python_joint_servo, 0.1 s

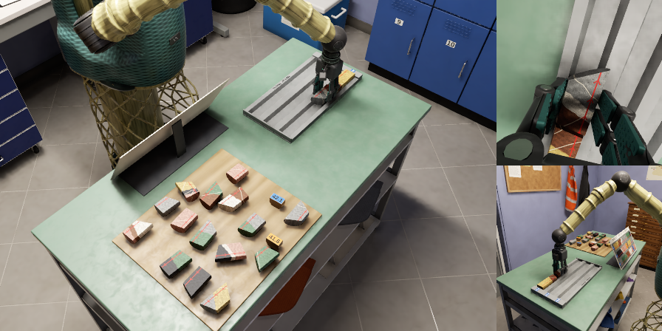R joints 128 -12 34 85 -27 -48 148, 745 178 51, 0 0 -100, -99 15 0, 47. Torso joints 608. Base. Camera 1223 -1081 1210, -35 54 -77, 84 54 0
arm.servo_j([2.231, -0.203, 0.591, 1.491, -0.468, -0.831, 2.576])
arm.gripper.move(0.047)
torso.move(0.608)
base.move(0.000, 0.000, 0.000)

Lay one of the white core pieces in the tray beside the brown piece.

arm.servo_j([2.220, -0.221, 0.591, 1.469, -0.466, -0.836, 2.572])
arm.gripper.move(0.039)
